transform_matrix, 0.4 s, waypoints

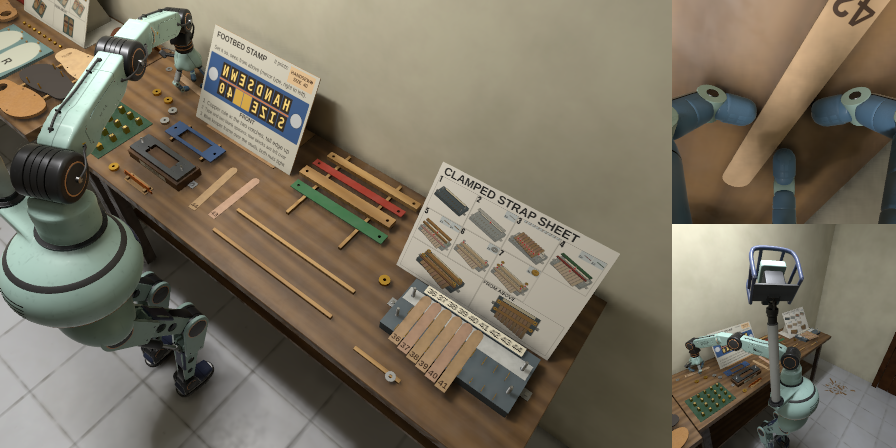R 601 333 820, 1 0 -100, 99 -11 1, 43, tips 0 -30 133, 25 15 132, -25 15 132. Base. Camera -243 -992 1954, 48 39 -79, 63 -77 0
matrix: 0.113 0.994 0.009 0.601 0.994 -0.113 0.000 0.333 0.001 0.009 -1.000 0.820; gripper: 0.043; thumb: 0.000 -0.030 0.133; index: 0.025 0.015 0.132; middle: -0.025 0.015 0.132
base: 0.000 0.000 0.000

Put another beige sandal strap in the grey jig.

matrix: 0.113 0.993 0.010 0.601 0.994 -0.113 0.001 0.333 0.002 0.010 -1.000 0.818; gripper: 0.033; thumb: 0.000 -0.026 0.131; index: 0.021 0.011 0.130; middle: -0.021 0.011 0.130
